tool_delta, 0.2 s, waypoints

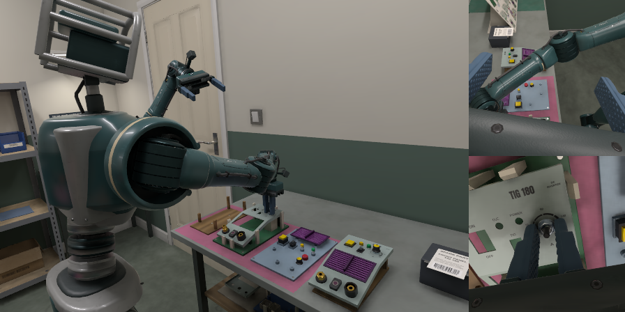R 103 469 1057, 0 100 -1, 68 -1 -73, 18. L -90 6 1016, 58 43 -70, -81 19 -55, 110. Base. Camera 547, -2 22 97, 100 7 0

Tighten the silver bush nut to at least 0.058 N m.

R500501500500501501511 L500500500 B500500500
